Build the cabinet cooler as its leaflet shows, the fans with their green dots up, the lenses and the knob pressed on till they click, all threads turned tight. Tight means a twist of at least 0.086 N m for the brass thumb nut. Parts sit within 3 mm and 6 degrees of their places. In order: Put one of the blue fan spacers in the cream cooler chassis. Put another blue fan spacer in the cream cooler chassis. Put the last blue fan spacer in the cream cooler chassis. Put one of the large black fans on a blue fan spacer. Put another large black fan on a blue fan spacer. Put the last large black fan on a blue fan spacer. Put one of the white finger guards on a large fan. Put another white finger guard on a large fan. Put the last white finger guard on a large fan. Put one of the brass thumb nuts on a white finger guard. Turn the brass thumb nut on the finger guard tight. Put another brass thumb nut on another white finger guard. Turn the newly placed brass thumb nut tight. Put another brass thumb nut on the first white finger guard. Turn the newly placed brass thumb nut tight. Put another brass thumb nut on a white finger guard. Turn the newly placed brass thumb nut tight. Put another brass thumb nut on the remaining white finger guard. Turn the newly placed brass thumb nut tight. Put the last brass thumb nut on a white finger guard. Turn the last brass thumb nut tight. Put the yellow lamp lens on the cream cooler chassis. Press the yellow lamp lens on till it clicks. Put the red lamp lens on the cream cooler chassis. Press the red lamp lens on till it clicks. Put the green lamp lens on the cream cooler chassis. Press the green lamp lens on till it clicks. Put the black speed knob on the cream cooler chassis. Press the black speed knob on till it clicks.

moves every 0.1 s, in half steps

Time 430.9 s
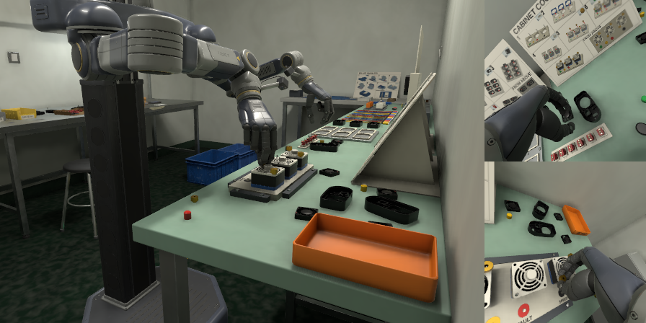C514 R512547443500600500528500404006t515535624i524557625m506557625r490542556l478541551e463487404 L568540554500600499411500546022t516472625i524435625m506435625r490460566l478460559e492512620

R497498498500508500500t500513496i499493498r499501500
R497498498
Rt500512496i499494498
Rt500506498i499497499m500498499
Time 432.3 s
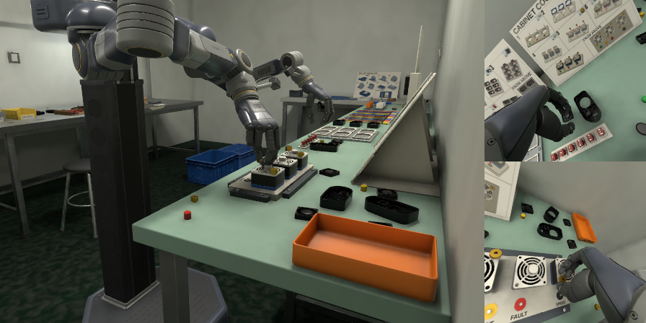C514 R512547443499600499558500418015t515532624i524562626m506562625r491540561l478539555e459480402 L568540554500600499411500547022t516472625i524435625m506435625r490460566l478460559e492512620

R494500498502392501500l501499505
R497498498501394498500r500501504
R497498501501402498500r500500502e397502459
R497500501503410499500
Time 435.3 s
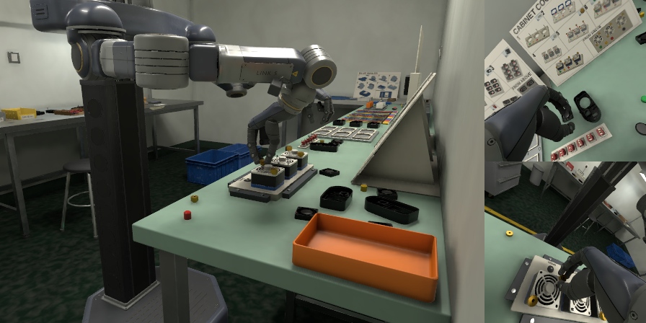C514 R512547442499600500423500564008t515536624i524558625m506559625r490540563l479539558e464494405 L568540554500600499411500546022t516472625i524435625m506435625r490460566l478460559e492512620

Ri499493498r500500497l501500497e502526504 Le503496499
R497498501500506500500e499530502
R497500501500546500500r500500497
R496500499498588499500t501512496r500500497l500500498
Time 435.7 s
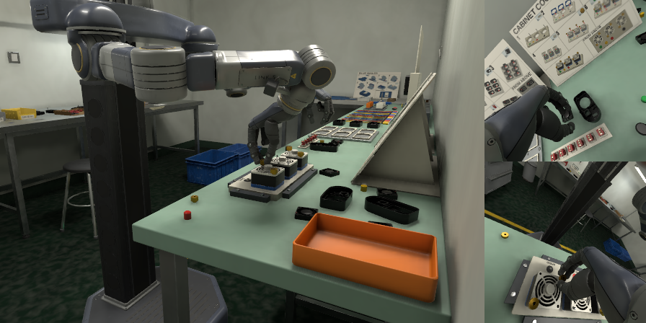C514 R512547442499600499434500575007t515536624i524557625m506559625r491540560l480539555e461500403 L568540554500600499411500547022t516472625i524435625m506435625r490460566l478460559e492512620

R496498499499606497500l500500498e415526447
R496498499501608498500
R498500499501610498500m499493497r499501498l500501498e401518457
R498498499500610500500
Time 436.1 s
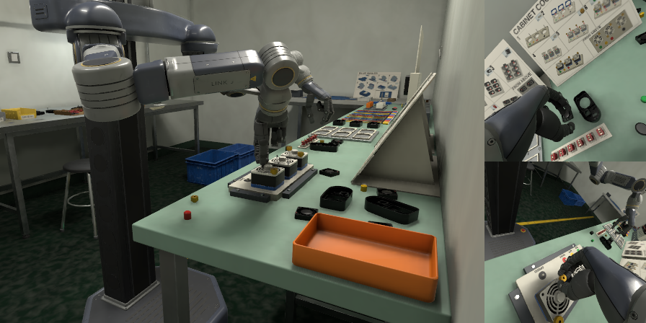C514 R512547442500600499510501600007t515536624i524557625m506559625r491540558l479540553e441505393 L568540554500600499411500546022t516472625i524435625m506435625r490460566l478460559e492512620

R497498501500606500500e413496472
R498500499501600498500
R498498499501592498500t501513496i498493497r500502500l500501499e451468486
R500498500500584500500
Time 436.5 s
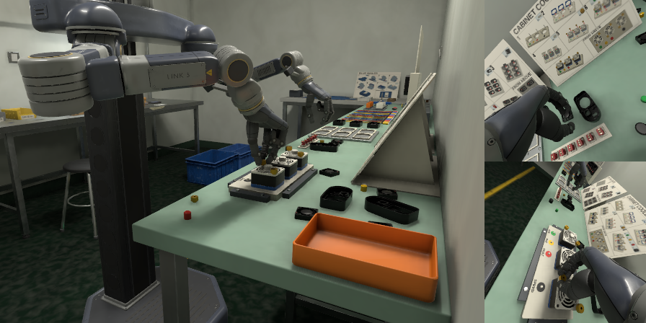C514 R512547442499600500576501565007t515536624i524557625m505558625r490541557l479541552e426501388 L568540554500600499411500546022t516472625i524435625m506435625r490460566l478460559e492512620

R500500500500580500500e489478495
R498500499500578500500t500513496r500501499l500501500
R498500499498578499500
R498500499498582499500
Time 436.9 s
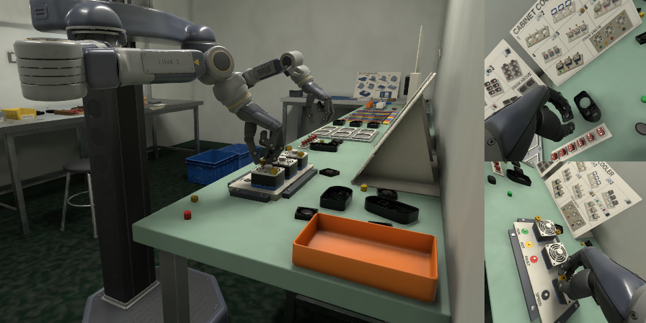C514 R512547443499600500599501511006t515536624i524557625m505558625r490543556l478542551e427497387 L568540554500600499411500546022t516472625i524435625m506435625r490460566l478460559e492512620

R498498499500590500500
R498498499500598500500
R498498499498604499500e608502540
R498500499498608499500e616498557
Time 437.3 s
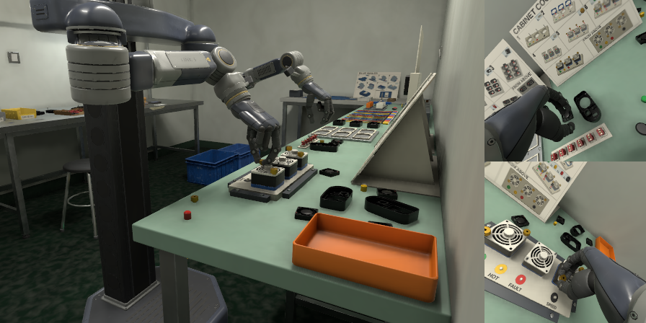C514 R512547443500600501582501442007t515536624i524557625m505558625r490543556l478542551e445499393 L568540554500600499411500546022t516472625i524435625m506435625r490460566l478460559e492512620

R498500499497610501500e612470564
R498498499499602502500e592442560
R497498498499564502500e552456538
hold
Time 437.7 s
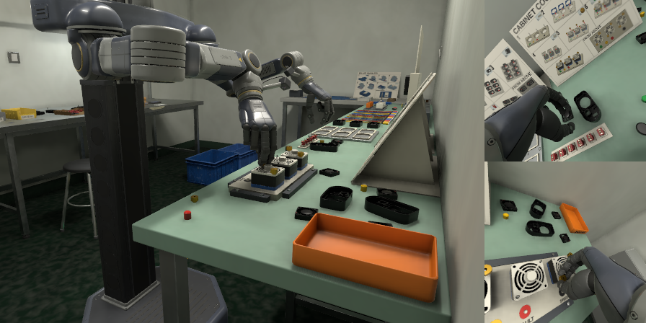C514 R512547443499600500526500403007t515536624i524557625m505558625r490543556l478542551e463491404 L568540554500600499411500546022t516472625i524435625m506435625r490460566l478460559e492512620

R495498497500504500500t500511496i499494498m501495498
Rt499509497i499495499m501496499
Rt500511496i499494498
Rt500509497i499495498
Rt500503499i500498499m500499499
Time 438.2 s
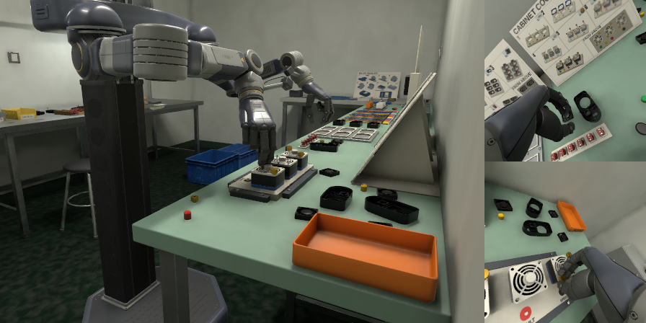C514 R512547443499600500524500403008t515534624i525557625m507558625r490543556l478542551e464491405 L568540554500600499411500546022t516472625i524435625m506435625r490460566l478460559e492512620

Rt500499500i500501500m500501499
Rt500498500i500503500m500502500
Rt500497500i500504500m500503500
Rm500503500
Rt500498500
